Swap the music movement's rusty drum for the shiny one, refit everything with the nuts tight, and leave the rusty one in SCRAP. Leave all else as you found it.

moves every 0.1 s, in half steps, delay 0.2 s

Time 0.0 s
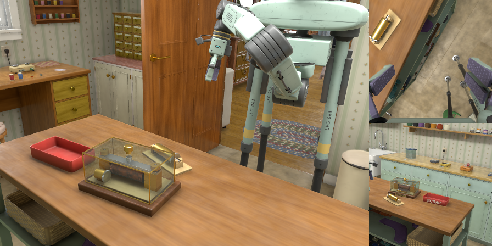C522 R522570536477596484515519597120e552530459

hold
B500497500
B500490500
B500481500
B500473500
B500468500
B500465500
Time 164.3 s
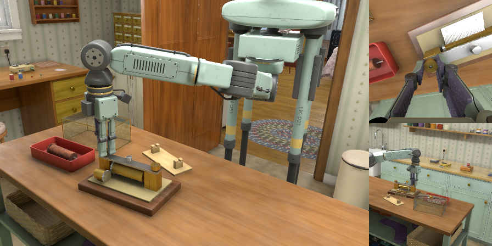C522 R445596447500600500548500412023e534550458

R500500498500606500500
R500500498500608500500e498504500
R500500498500608500500
R500500496498608500500
R500500496498608500500e500508498
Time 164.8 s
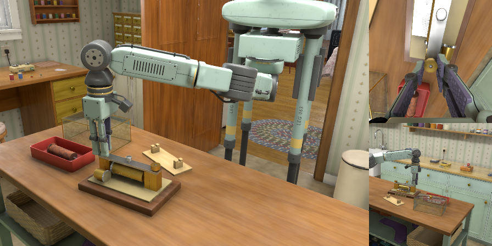C522 R446596447500600501460500409023e534552458

R500500496500608500500
R500500496500606500500e498504500
R500500496500608502500
R498500496500604502500e502506498
R498500496498584502500
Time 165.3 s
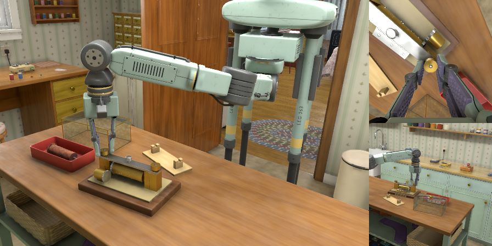C522 R446596447500600501401500485023e533555457

R498500496498558502500
R498500496500540502500
R498500498500530500500
R498500498498516500500
hold
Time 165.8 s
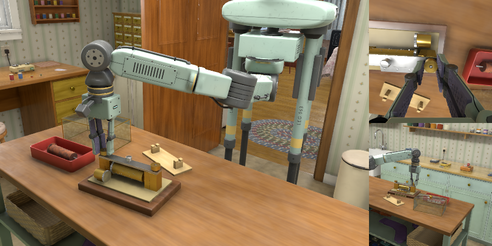C522 R446596447500600501410499544023e533556457

R498500498500502502500
hold
R498500498500502500500
R498500498500512500500e502494502
R498500498500522502500
R498500500500524502500
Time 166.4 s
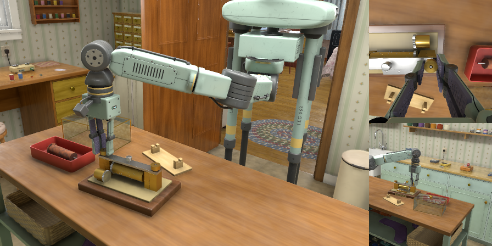C522 R446596447500600501413500550023e533556457

R498500500500520500500
hold
hold
hold
R498500500498512502490
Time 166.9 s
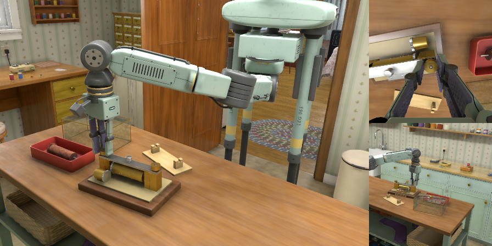C522 R446596447500600501422500562023e533556457

R498500500498522502500
R498500500500522500500
R498500500502518500500
hold
R500500500
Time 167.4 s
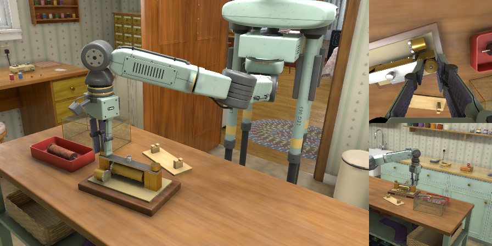C522 R446596447500600500429500570023e533557457

hold
hold
R500500500500524500500e502496500
R500500500500546500500
R500500500500546500500
R500500500500538500500
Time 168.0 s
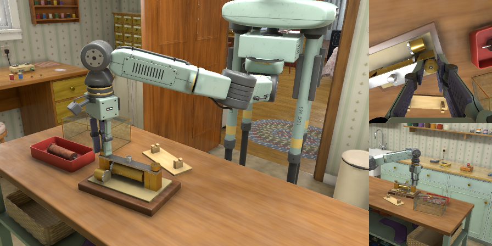C522 R446596447500600501440500580023e533556457

R500500500500522500500
hold
R500500500500500500500
hold
hold
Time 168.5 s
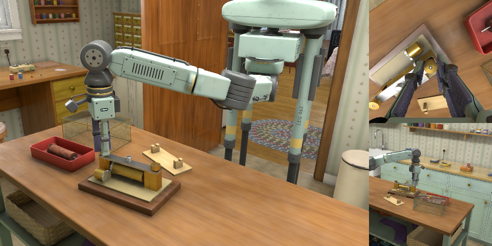C522 R445596447500600501458499591023e533557457

hold
hold
R500500500500500500515
hold
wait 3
R500486500500496500500
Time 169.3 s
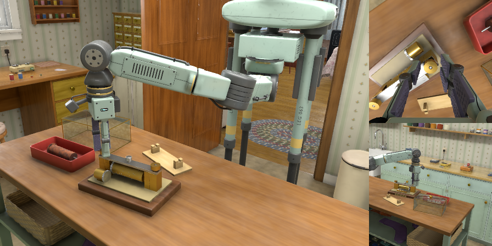C522 R445596447500600501459499591038e533557457

R502470498500490500500
R511464495500478500500
R523470489500468500503
R545480475500458500500e542486485
R564492465500450500500e567474480
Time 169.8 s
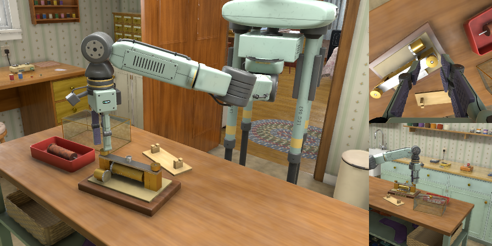C522 R448590445500600500445500584038e534554457

R581498457500444500500e583472477
R590500452500438500500e587486478
R588502452502438500500e583496481
R581502457502442500500e574494488
R569500464500450498500e561492495
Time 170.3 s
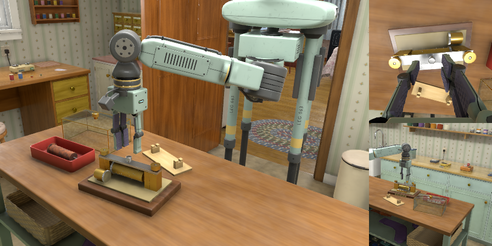C522 R469589434499600500410499545041e555550452

R554502472500460498500
R536512482500468498500
R521520490500474498500
R509516495500484500500
R500508498
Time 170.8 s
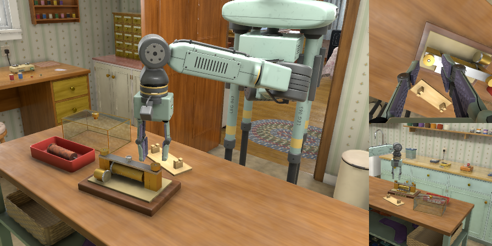C522 R482590428500600500401500512041e566549451

hold
hold
R500510500
R500520502
R500524500500500498500
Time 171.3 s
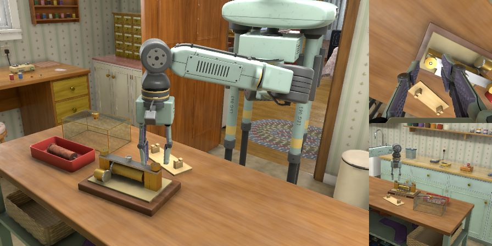C522 R482593427500600500400500507041e568551450

R500518500
hold
R500502500
R500500500500500500472
hold
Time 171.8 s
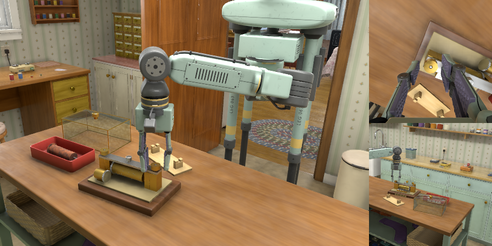C522 R482596428500600500400500507041e568553450

hold
R500500500
hold
hold
hold
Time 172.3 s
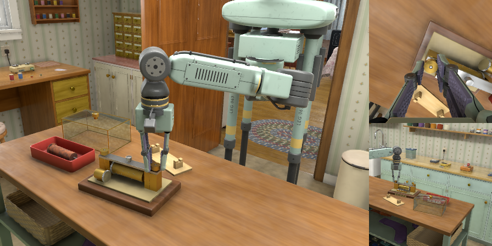C522 R482597428501600500400501507024e568553450

hold
hold
hold
R500500500500512500500e500498500
R500500500500526500500
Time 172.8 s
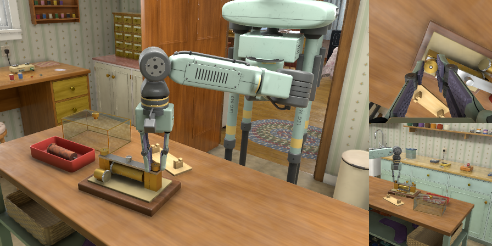C522 R482597428501600500400501507023e568553450

R500500500500534500500
R500500500500534500500e500502500
R500500500500526500500
R500500502500518500500
R500500502502514500500
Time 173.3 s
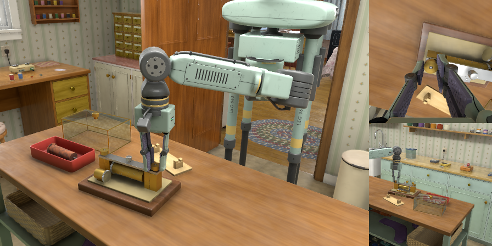C522 R482597427500600500405500531023e568553450

R500500502502512500500
R500500502500512500500
R500500502500514500500
R500500502500514500500
R500500502500512500500
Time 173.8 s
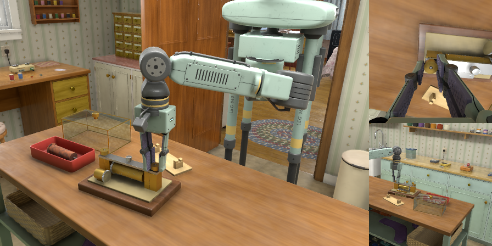C522 R482597427500600500408500539023e568554449

R500500502500512500500
R500500502502512500500
R500500502502514498500
R502500502500514498500e502492502
R502500502500522500500
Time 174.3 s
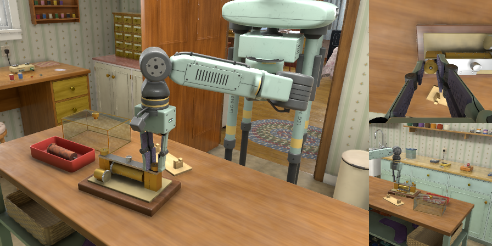C522 R482597427500600500412500548023e568555449

R502500502500530500500
R502500502502534498500
R502500502500532498500
R500500500500492500500
hold
